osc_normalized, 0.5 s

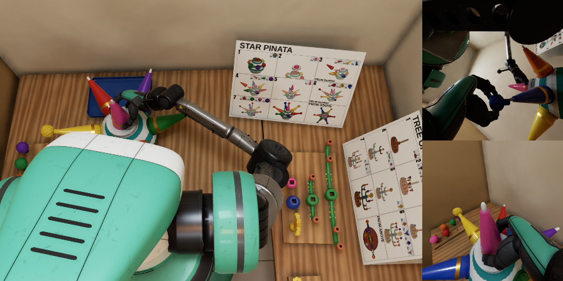R 410 119 215, -38 54 -75, 82 58 0, 48, tips 15 14 124, 24 75 125, 6 77 125, -10 43 56, -22 42 50. L 167 218 199, 99 9 12, 2 73 -69, 27, tips 10 -26 124, 25 -69 125, 6 -67 125, -10 -43 56, -22 -42 51. Base. Camera -131 -160 1312, 38 0 -92, -2 -100 0

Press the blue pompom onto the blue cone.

[0.000, 0.000, 0.000, 0.000, 0.000, 0.000, 0.32, 0.000, 0.000, 0.000, 0.000, 0.000, 0.000, 0.000, 0.000, 0.000, 0.000, 0.000, 0.000, 0.000, 0.000, 0.000, -0.082, 0.062, 0.051, 0.000, 0.000, 0.000, 0.74, -0.002, 0.058, 0.030, 0.004, -0.030, 0.012, -0.002, -0.027, 0.013, 0.000, 0.000, 0.000, 0.000, 0.000, 0.000, 0.000, 0.000, 0.000]
